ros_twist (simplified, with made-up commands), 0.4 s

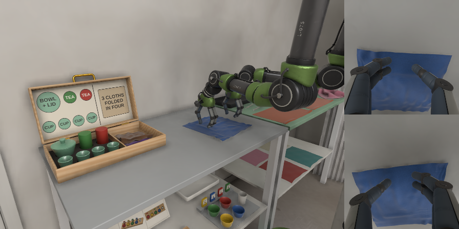R 516 -70 902, 1 0 -100, -100 -2 -1, 43, tips 0 -31 145, 12 29 147, -12 30 147. L 505 151 903, 0 0 -100, 100 5 0, 43, tips 0 31 146, 12 -29 147, -12 -29 147. Base. Camera -183 898 1290, 74 -58 -32, -62 -78 -1

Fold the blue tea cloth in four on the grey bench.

right_twist: {linear: {x: 0.011, y: 0.000, z: -0.054}, angular: {x: 0.00, y: 0.02, z: 0.02}}
right_gripper: {position: 0.044}
right_thumb: {thumb_x: 0.000, thumb_y: 0.000, thumb_z: 0.000}
right_index: {index_x: 0.000, index_y: 0.000, index_z: 0.000}
right_middle: {middle_x: 0.000, middle_y: 0.000, middle_z: 0.000}
left_twist: {linear: {x: 0.010, y: -0.004, z: -0.052}, angular: {x: 0.00, y: 0.00, z: 0.00}}
left_gripper: {position: 0.043}
left_thumb: {thumb_x: 0.000, thumb_y: 0.000, thumb_z: 0.000}
left_index: {index_x: 0.000, index_y: 0.000, index_z: 0.000}
left_middle: {middle_x: 0.000, middle_y: 0.000, middle_z: 0.000}
cmd_vel: {linear: {x: 0.000, y: 0.000}, angular: {z: 0.000}}
